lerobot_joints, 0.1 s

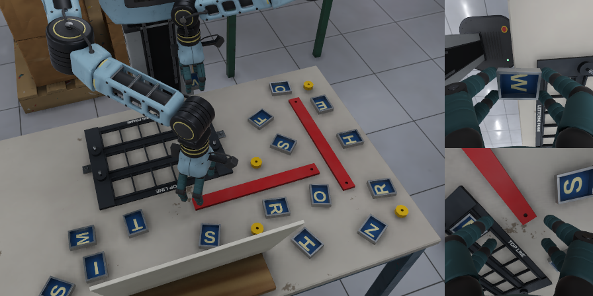R joints 88 6 -99 50 -86 82 -101, 582 -46 64, 0 0 -100, 83 -56 0, 65, tips 19 -41 131, 19 41 131, -19 41 131, -19 -41 131. L joints 102 20 -110 137 85 -72 -68, 240 36 66, 1 1 -100, 100 -6 1, 55, tips 19 35 131, 19 -35 131, -19 -36 131, -19 35 131. Torso joints 706. Base. Camera 1138 -165 900, -60 19 -78, 31 95 0
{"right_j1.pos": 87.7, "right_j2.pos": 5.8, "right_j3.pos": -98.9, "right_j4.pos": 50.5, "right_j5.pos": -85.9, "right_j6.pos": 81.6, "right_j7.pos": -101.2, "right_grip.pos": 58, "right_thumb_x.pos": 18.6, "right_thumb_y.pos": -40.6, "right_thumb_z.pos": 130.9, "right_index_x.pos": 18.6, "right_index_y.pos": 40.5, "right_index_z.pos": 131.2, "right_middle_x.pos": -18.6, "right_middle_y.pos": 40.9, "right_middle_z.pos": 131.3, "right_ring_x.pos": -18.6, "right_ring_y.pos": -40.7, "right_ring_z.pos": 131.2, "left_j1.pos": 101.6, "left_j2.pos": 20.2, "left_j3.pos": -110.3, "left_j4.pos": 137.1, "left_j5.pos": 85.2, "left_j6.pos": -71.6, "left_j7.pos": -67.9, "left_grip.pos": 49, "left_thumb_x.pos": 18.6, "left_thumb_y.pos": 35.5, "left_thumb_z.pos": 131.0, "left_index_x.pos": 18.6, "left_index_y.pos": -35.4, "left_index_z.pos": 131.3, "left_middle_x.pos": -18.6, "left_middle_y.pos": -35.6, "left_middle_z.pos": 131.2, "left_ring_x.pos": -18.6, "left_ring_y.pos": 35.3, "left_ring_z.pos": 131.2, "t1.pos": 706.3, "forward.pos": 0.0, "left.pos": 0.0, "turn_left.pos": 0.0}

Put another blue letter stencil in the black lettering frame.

{"right_j1.pos": 87.7, "right_j2.pos": 5.8, "right_j3.pos": -98.9, "right_j4.pos": 50.5, "right_j5.pos": -85.9, "right_j6.pos": 81.5, "right_j7.pos": -101.1, "right_grip.pos": 59, "right_thumb_x.pos": 18.6, "right_thumb_y.pos": -40.8, "right_thumb_z.pos": 130.9, "right_index_x.pos": 18.6, "right_index_y.pos": 40.8, "right_index_z.pos": 131.2, "right_middle_x.pos": -18.6, "right_middle_y.pos": 40.7, "right_middle_z.pos": 131.3, "right_ring_x.pos": -18.6, "right_ring_y.pos": -41.1, "right_ring_z.pos": 131.2, "left_j1.pos": 100.8, "left_j2.pos": 16.3, "left_j3.pos": -109.2, "left_j4.pos": 136.5, "left_j5.pos": 85.5, "left_j6.pos": -71.5, "left_j7.pos": -73.0, "left_grip.pos": 35, "left_thumb_x.pos": 18.6, "left_thumb_y.pos": 33.4, "left_thumb_z.pos": 130.9, "left_index_x.pos": 18.6, "left_index_y.pos": -30.6, "left_index_z.pos": 131.1, "left_middle_x.pos": -18.6, "left_middle_y.pos": -31.6, "left_middle_z.pos": 130.9, "left_ring_x.pos": -18.6, "left_ring_y.pos": 30.5, "left_ring_z.pos": 131.0, "t1.pos": 706.3, "forward.pos": 0.0, "left.pos": 0.0, "turn_left.pos": 0.0}
